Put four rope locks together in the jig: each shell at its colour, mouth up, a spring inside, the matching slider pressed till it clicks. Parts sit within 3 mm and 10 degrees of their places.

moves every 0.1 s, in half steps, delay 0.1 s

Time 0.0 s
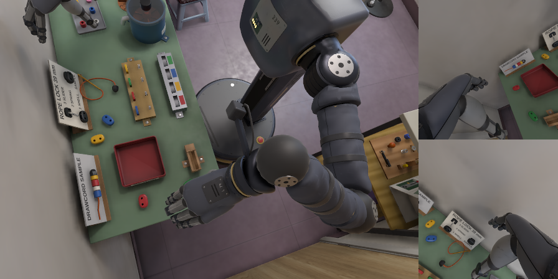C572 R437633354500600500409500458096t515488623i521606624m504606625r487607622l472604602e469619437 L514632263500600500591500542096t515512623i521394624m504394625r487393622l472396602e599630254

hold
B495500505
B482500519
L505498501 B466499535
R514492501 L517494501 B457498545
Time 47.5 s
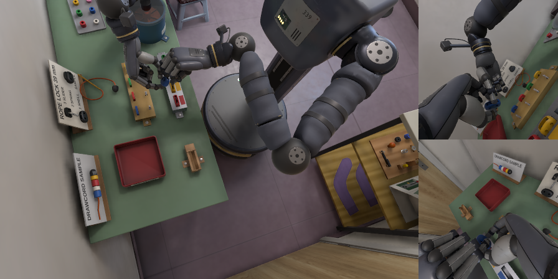C572 R491666345582556487455548425010t515530624i515566626m507545564r490542557l478541552e484653444 L495663346449578465585552493013t515473624i515434625m506456574r490460566l478461560e575648288

hold
L501498502
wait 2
L500500500
Lt500497500i500504500
Lt500496500i500505500
Lt500496500
Lt500497500i501505500
Lt500497500i501505500
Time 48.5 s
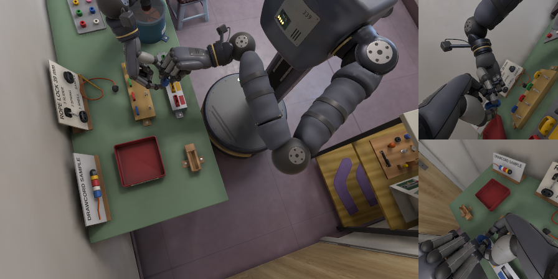C572 R491666345582556487455548425010t515530624i515566626m507545564r490542557l478541552e484653444 L494663346449578465585552493008t515470624i515438626m506456574r490460566l478461560e575648288

Lt500497500i501506500
Lt500497500i501506500
Rt502506498 Lt499500500i500503499
Lt500496499i501506498m500500499r500500499l501500499
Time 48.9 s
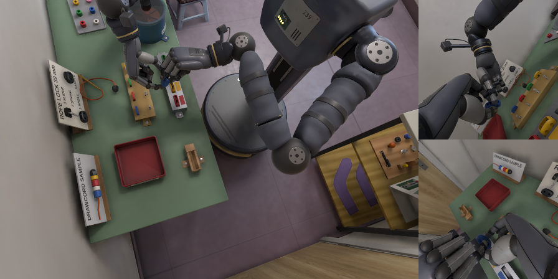C572 R491666345582556487455548425011t515530624i515566626m507545564r490542557l478541552e484653444 L494663346449578465585552493004t515467624i516442627m506456574r490460566l478461560e575648288

Lt501491497i502510496m500500497r500500497l501500497
Lt501489497i502512496
Rt501505499i500495499 Lt500495499i500506498m500500497r500500497l501500497
Rt500502500i500499500 Lt500497499i500505498m500500497r500500497l500500498
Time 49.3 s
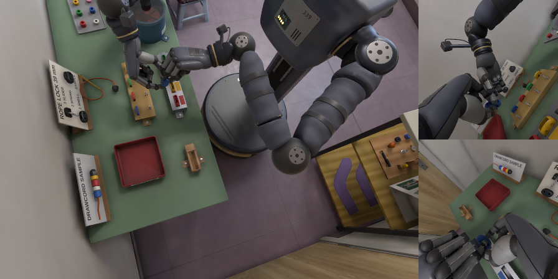C572 R491666345582556487455548425011t516529624i515566626m507545564r490542557l478541552e484653444 L494663346449578465585552493002t515466624i516443626m506456572r490460564l479461557e575648288

Rt500499500i500501500 Lm500500497r500500497l500500498
Rt500498500i500502500 Lm500500497r500499498l500499498
R497502502t500497500i500503500 L502500499502500499500
R487504510t500496500i500504500 L503500501503498498500
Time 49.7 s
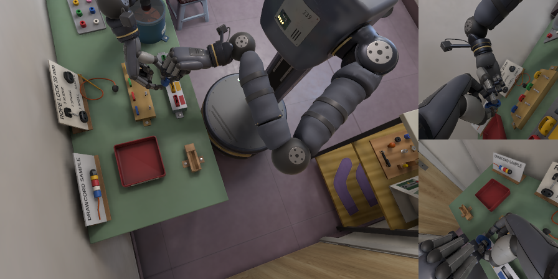C572 R491666345582556487455548425013t516528624i515567626m507545564r490542557l478541552e484653444 L494663346449578465585552493003t515467624i516443625m506456568r490460560l479461554e575648288

R476506519t500493500i500506500m500499505r500499504l500499502 L504500502508498498500
R464506526500498507500t500495500m500499507l501498503 L500508512519498493500e500506500
R457504530501498513500m500499507l501499505 L500516519528498488500
R463502532503498524500m500500505r500500502 L497520523531496486500
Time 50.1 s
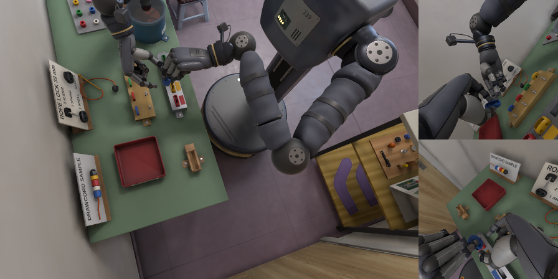C572 R486667349581557487455547424022t515522624i515573626m507544568r490541560l478540554e484653446 L495664347452583471587550498003t515468624i516443625m506456568r491459560l479460554e575649288

R473504533503496533500r500500502l500500504 L497522523532496488500
R477508535504496535500m500500502r500500502l500500502 L499522522532496488500
R478510534504496535500t500499500r500500502 L499520522532496488500
R483512534503496536500r500500502 L497522523532496488500
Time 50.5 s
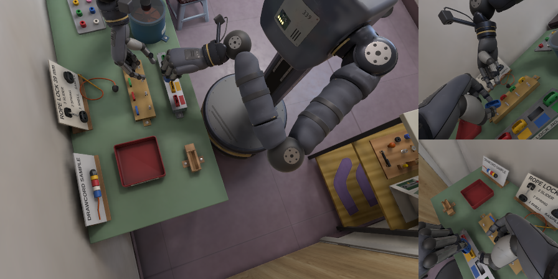C572 R478669357567574490447538424023t515521624i515574626m507543573r490541563l479539559e484649452 L495669353462592491591539511003t515468624i516443625m506456568r491459560l479460554e574655291

R485514537504494537500i500499499r500500502 L497524523532498488500
R486516539506496536500 L497524523532498488500e506522506
R487516536504496535500 L498524520532496488500
R488518535503496536500 L498526520531496486500
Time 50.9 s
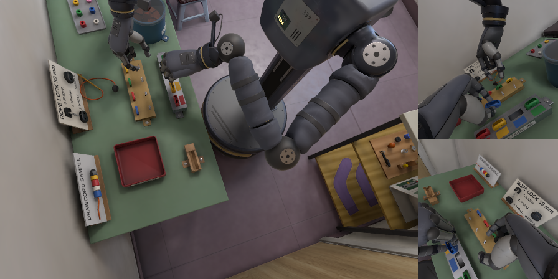C572 R473673366541591495440523423023t515520624i515573625m507543574r490541565l479539559e485647463 L495675359472595516594524523003t515468624i516443625m506456568r491459560l479460554e575662293

R487516536503496536500 L498526520531496486500
R488516538504496535500r500499501 L499528517532496488500
R489520537504496535500 L499530514531498489500t501495499i501504499r499499499
R491520528504496530500 L500530507523498491500
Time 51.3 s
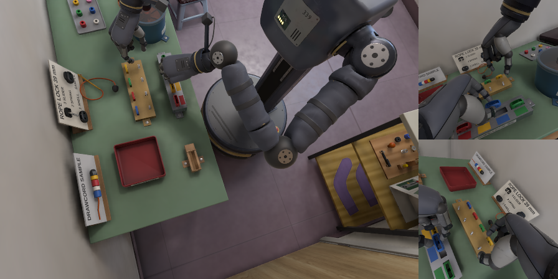C572 R469677374515599499438508422023t515520624i515573625m507543574r490540566l479539559e488647473 L495682364481590538595508529003t515468624i516443625m506456568r490459560l479460554e578669296

R493518523503498524500 L499528503515498493500
R496512512501498513500 L498518501508500498500
hold
R502498499500500500500
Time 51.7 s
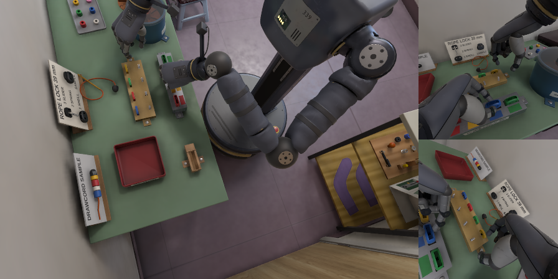C572 R467681378500600501439501421023t515520624i515573625m507543574r490540566l479539559e490647476 L494686366484587547595501530003t516467624i516442626m506456568r490458559l479460554e580672296

R502498499
hold
R500500500 L500500500497498499500
L500504500496496498500
L500508500496498498500
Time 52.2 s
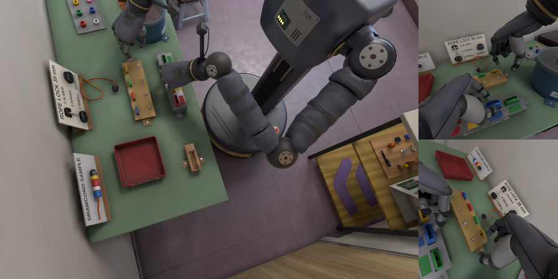C572 R467681378500600501439501421023t515520624i515573625m507543574r490540566l479539559e490647476 L494686365484587546595501531003t516467624i516442626m506456568r490458559l479460554e580672296

L502512499
L502514499
L500516500
L500512500
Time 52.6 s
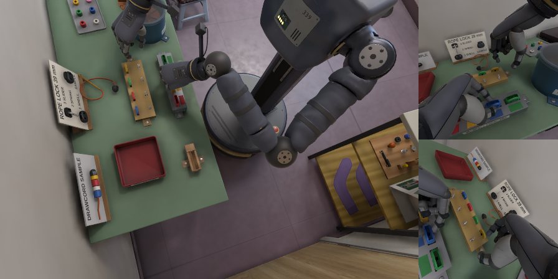C572 R467681378500600501439501421023t515520624i515573625m507543574r490540566l479539559e490647476 L494689365484588545595501532003t516467624i516442626m506456568r490458559l479460554e580673297

hold
hold
hold
Rt500499501i500502501
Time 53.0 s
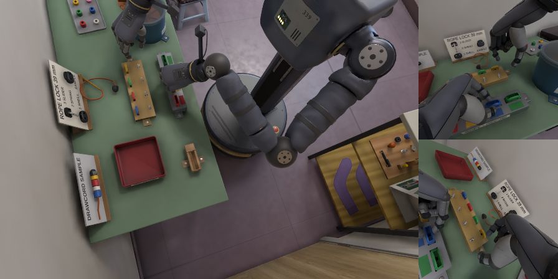C572 R467681378500600501439501421023t515520624i515573625m507543574r490540566l479539559e490647476 L494690365485588545595501532003t516467624i516442626m506456568r490458559l479460554e580674297

Rt499492502i499510502
Rt499481501i499521501
Rt500474499i500526498
Rt501476497i501521497
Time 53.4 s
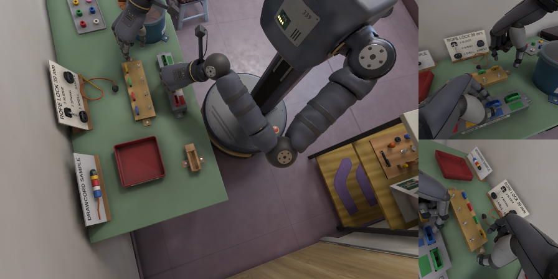C572 R467681378500600501439501421037t515511626i514585627m507543574r490540566l479539559e490647476 L494690365485588545595501532003t516467624i516442626m506456568r490458559l479460554e580674297

hold
hold
hold
hold
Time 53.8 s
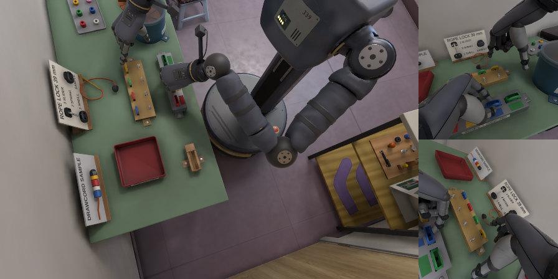C572 R467681378500600501439501421071t516488623i515606624m507543574r490540566l479539559e490647476 L494690365485588545595501532003t516467624i516442626m506456568r490458559l479460554e580674297

Rt500513502i500492502 L500498500500498500500t500498499i500502499
R500502500t500517500i500489502 Lt501500500i500501500
R502504499498500501500t500515498i500488501 Lt500502500i500498500
R501504497t500510492i500489495 Lt500503500i500497500
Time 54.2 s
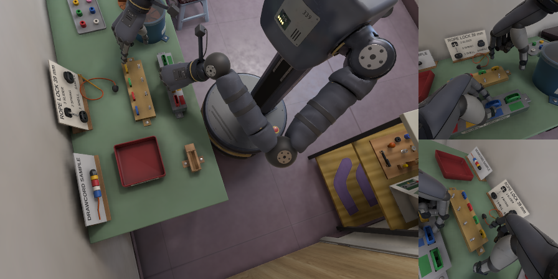C572 R467681378500600500439500421053t516502624i515596626m507543574r490540566l479539559e490647476 L494690365484588545595501533004t516468624i516441626m506456567r490458559l479460554e580674297

R501504497498500501500t500511484i500490490 Lt500504500i500496500
R501506497t500510486i501488483 L500496500t500507500i499491500m500500502r500500502l500500501
R502506499499500503500t500511490i501490487 L500490500t500504500r500502503l500500503
R502506496498500504500t501511496i501490492 L502482499m500500502r500502503
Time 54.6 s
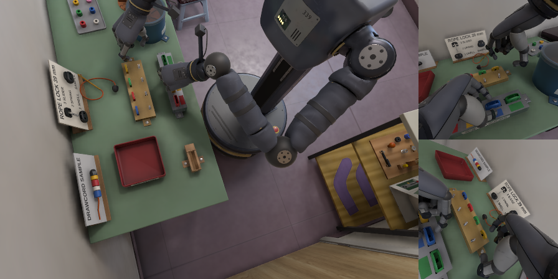C572 R467682377499600499439499421031t516515609i516579612m507543574r490540566l479539559e490647477 L494689365484588545595501533013t515474624i516435626m506456569r490459560l478460554e580673297

R502508496497500502500t501511498i501490498 L502470496m500500502r500501503l500500503
R502508496497500502500t501509500i501488500 L504462491501498502500m500500502e494478490
R502508496497500502500i501490500 L510460473504496502500m500500502r500500502
R502510496497500502500i501495500 L517464450508494502500m500500502r500500502l500500501
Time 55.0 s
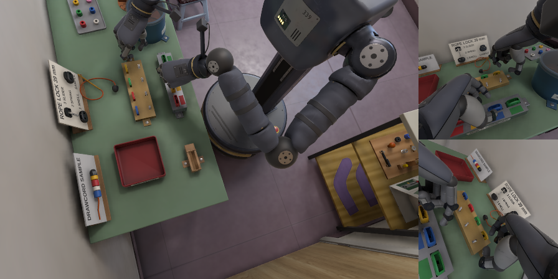C572 R468684377497600497439496421012t517528606i517566608m507543574r490540566l479539559e491648477 L495682364483588545594501534016t515474624i515431626m506456571r490460564l478460558e579670296

R503510493497500502500i500499500 L522468436508494502500m500500502
R503510493496500505500t500497499i501497499m500500499r500501498 L523474430508494502500m500500502
R503512493496500505500t500499499i500499500m500500501r500500499 L523476430508494502500l501501501
R502514496495500503500 L524478432508494505500m500500501
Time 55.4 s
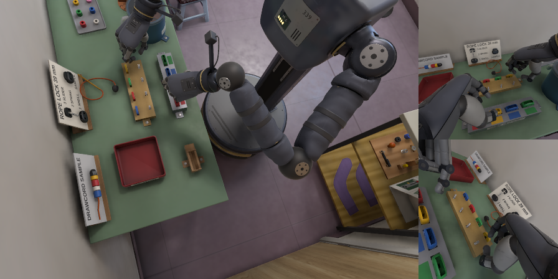C572 R468686375495600494439492421009t517528606i518562607m507543573r490540566l479539559e491650478 L499676350479584549592500538016t515474624i515431626m506456573r490460566l478460559e587668288

R502514496495500503500t500504499i500498499m500500499r500500499l500500499 L524480432508494505500
R501512495495500503500t500501500i500499500m500501500r500500501l500500501 L523482430508494502500e559484467
R501512495497500502500t500502500i500498500m500500499r500500499l501500500 L523482430508494502500
R502512496497500502500t500501501i500501501m500500501r500500501l500500501 L523482430508494502500
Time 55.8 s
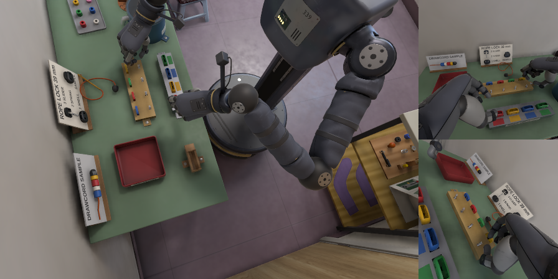C572 R468689374493599490439488421007t517530606i518561607m507544574r490540566l478539559e492651478 L504671334475581553590500543016t515474624i515431626m506456574r490460566l479461559e600666280

R502510496498500504500 L521484438508496502500
R501510497498500504500 L517488448507496503500
R501510497497500502500 L512496465
R499508498497500502500 L507502480503498501500
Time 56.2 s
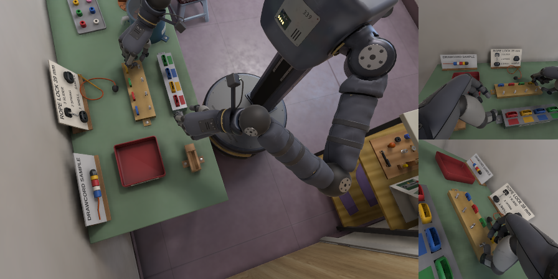C572 R468692373490599488440484422006t517532607i518562608m507543574r490540566l478539560e493653479 L509668321471577557589500546016t515474624i515431626m506456574r490460566l479461559e613664276

R500506500
R500506500498500501500
R500506500
R500506500
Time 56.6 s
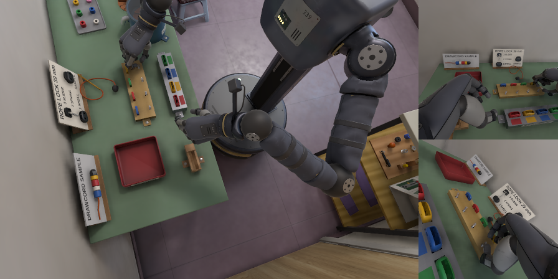C572 R468693373489599487440483422006t517532607i518562608m507543574r490540566l478539560e493654479 L509668320471577557589499546016t515474624i515431626m506456574r490460566l479461559e614664276

R499506498
R499506498
hold
R500504500
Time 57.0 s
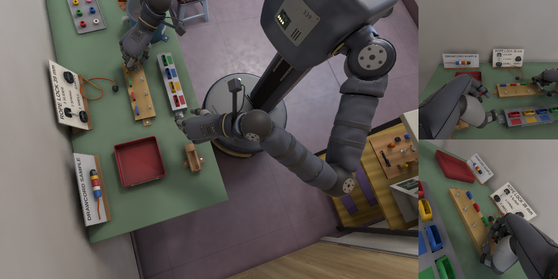C572 R468694373490599487440483422006t517532607i518562608m507543574r490540566l478539560e493654479 L509668320471577557589499546016t515474624i515431626m506456574r490460566l479461559e614664276

hold
R500502500
hold
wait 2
R501500497t500505500i500495500
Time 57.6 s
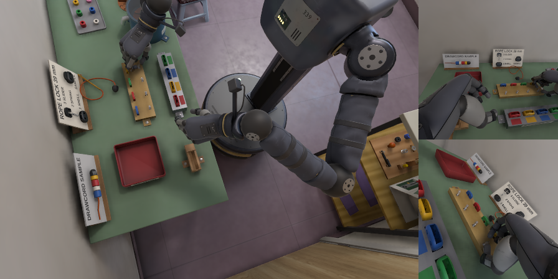C572 R468695373489599487440483422006t517532607i518562608m507543574r490540566l478539560e493654479 L509668320471577557589500546016t515474624i515431626m506456574r490460566l479461559e614664276

hold
Ri500495500
R500500500498500501500t500502500i501495500
Ri501495500
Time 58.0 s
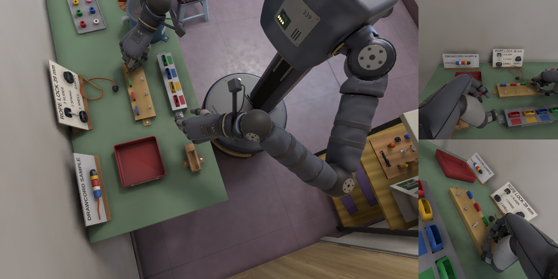C572 R468695372489599486440483422000t517536607i518556608m507543574r490540566l478539560e493655479 L509668320471577557589500546016t515474624i515431626m506456574r490460566l479461559e614664276

Rt500501500i501495500
Rt500499499i500499499
Rt500501498i500498498m500500498r500500498l501500498
Rt501502498m500500497r500500497
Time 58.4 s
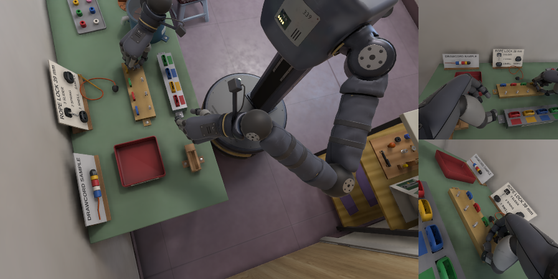C572 R468695372489598486440482422000t517536607i519553608m507543574r490540566l478539560e494655479 L509668320471577557589500546016t515474624i515431626m506456574r490460566l479461559e614664276

Rt501504499i501497499m500500497r500500497l501500497
Rt500503499i500498499m500500497r500500497
R500498500t500503499m500500497l500500498
R500496500r500501498l500501498
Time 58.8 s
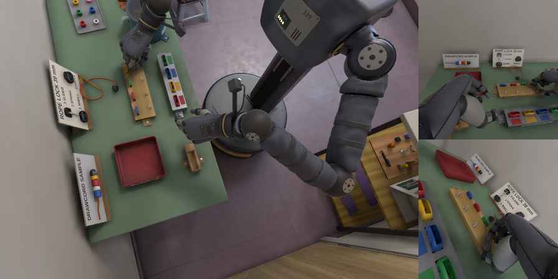C572 R468695372489598486440482422000t517536606i519553608m507544570r490540562l479539556e494655479 L509668320471577557589500546016t515474624i515431626m506456574r490460566l479461559e614664276

R500492500
R503482501502500499500
R508472502
R531462509501500495500
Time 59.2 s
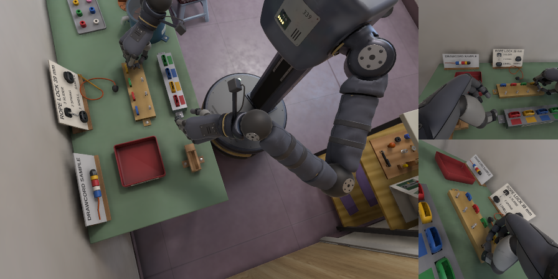C572 R468692372489599486440483422000t517536606i519553608m507543569r490541561l479540555e493654479 L509668320471577557589500546016t515474624i515431626m506456574r490460566l479461559e614664276

R559458521504500491500
R578466528505500490500
R585480528505498490500
R566496521505500492500
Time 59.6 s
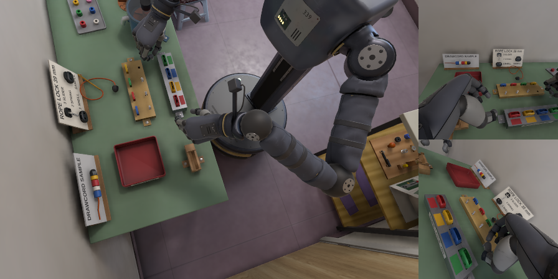C572 R485684378496599489439489421000t517536606i519553608m507543569r490541561l479540555e494650482 L509668320471577557589500546016t515474624i515431626m506456574r490460566l479461559e614664276

R540506513
R519508505501500497500
R505504501
hold
